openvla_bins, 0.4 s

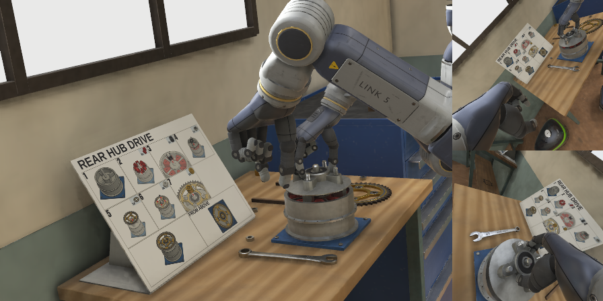R 199 44 1381, 12 96 25, -97 17 -19, 50, tips 15 15 124, 24 80 125, 6 80 125, -10 43 56, -22 42 51. L 69 36 908, 13 96 24, 54 14 -83, 17, tips 15 -24 124, 15 -70 126, 6 -43 74, -10 -40 66, -21 -39 59. Base. Camera 544, -12 -96 -24

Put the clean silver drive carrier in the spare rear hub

129 138 131 128 128 128 94 128 128 128 128 128 128 128 128 128 128 128 128 128 128 128 128 128 128 128 128 128 46 128 128 128 128 128 128 128 128 128 128 128 128 128 128 128 128 128 128
